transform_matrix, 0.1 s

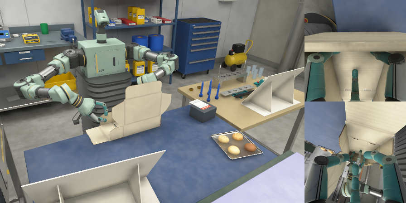R 535 -190 112, 15 73 -66, -95 29 10, 32, tips 0 -24 142, 29 16 145, -13 8 139. L 515 54 18, -1 0 -100, 88 48 -1, 79, tips 0 48 147, 43 -24 147, -40 -23 147. Base. Camera 1528 -531 764, -75 47 -47, 51 86 4
right matrix: -0.268 -0.951 0.154 0.535 -0.613 0.292 0.734 -0.190 -0.743 0.102 -0.661 0.112; gripper: 0.032; thumb: 0.000 -0.024 0.142; index: 0.029 0.016 0.145; middle: -0.013 0.008 0.139
left matrix: -0.480 0.877 -0.009 0.515 0.877 0.480 -0.004 0.054 0.001 -0.010 -1.000 0.018; gripper: 0.079; thumb: 0.000 0.048 0.147; index: 0.043 -0.024 0.147; middle: -0.040 -0.023 0.147
base: 0.000 0.000 0.000

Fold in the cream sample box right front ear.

right matrix: -0.542 -0.818 0.194 0.504 -0.653 0.555 0.515 -0.192 -0.529 0.152 -0.835 0.109; gripper: 0.079; thumb: 0.000 -0.046 0.147; index: 0.039 0.022 0.147; middle: -0.039 0.023 0.147
left matrix: -0.482 0.876 -0.001 0.515 0.876 0.482 0.001 0.055 0.001 0.000 -1.000 0.008; gripper: 0.082; index: 0.039 -0.026 0.148; middle: -0.046 -0.025 0.148
